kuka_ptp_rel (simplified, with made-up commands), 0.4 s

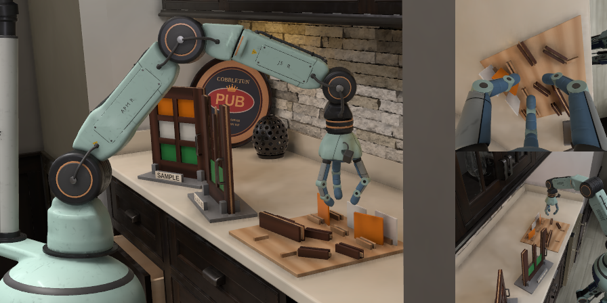R joints 53 30 80 7 65 -159, 340 -444 135, 1 1 -100, -22 97 1, 43, tips 0 -30 147, 25 15 147, -25 15 147. Torso joints 282. Base. Camera -1045 -1320 615, 74 64 -22, 65 -76 -5

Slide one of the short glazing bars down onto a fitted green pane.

PTP_REL {A1 0.94, A2 3.28, A3 -1.39, A4 -0.22, A5 -1.47, A6 -4.68}
